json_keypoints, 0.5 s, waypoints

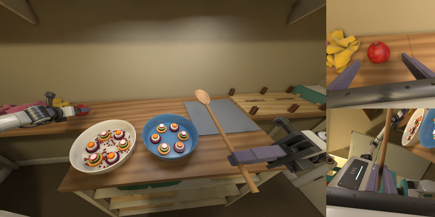R 329 -117 1079, -39 92 0, 15 6 -99, 11. L 519 676 912, 71 40 -58, 49 -87 0, 122. Base. Head 15 38. Camera 154 22 1338, 76 20 -61, 26 -97 0
{"right": {"points": [375.7, -227.5, 1078.6, 327.1, -117.7, 1094.3, 331.6, -115.8, 1063.4]}, "left": {"points": [433.1, 628.1, 980.9, 553.4, 614.6, 911.7, 483.7, 738.4, 912.0]}, "base": [0.0, 0.0, 0.000], "head": [0.259, 0.660]}

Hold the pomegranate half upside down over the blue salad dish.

{"right": {"points": [375.9, -227.5, 1078.6, 328.1, -117.4, 1088.8, 331.0, -116.1, 1069.0]}, "left": {"points": [433.1, 644.1, 970.0, 556.2, 632.9, 905.4, 485.3, 756.1, 905.4]}, "head": [0.257, 0.660]}
